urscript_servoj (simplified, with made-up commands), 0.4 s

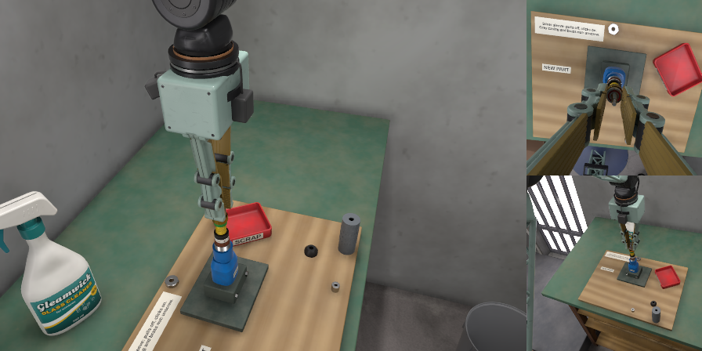R joints 1 30 98 0 52 -2, 796 -18 259, 0 0 -100, 1 -100 0, 21. Torso joints 148. Camera 555 454 727, 25 -74 -62, -95 -32 0
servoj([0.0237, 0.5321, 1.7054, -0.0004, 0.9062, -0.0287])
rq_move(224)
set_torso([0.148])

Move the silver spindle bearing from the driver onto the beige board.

servoj([0.0284, 0.4821, 1.6452, -0.0001, 1.0174, -0.0336])
rq_move(255)
